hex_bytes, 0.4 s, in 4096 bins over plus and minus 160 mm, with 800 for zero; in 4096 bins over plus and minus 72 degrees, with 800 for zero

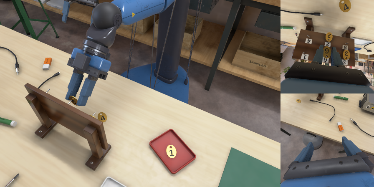R -238 463 757, -22 71 -67, -97 -24 7, 94. L -167 446 365, -37 66 -65, 87 0 -50, 27. Base. Camera 574, 0 76 65, 100 0 0

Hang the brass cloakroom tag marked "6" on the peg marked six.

8008008008008008000007E780A829800800800C04800800800
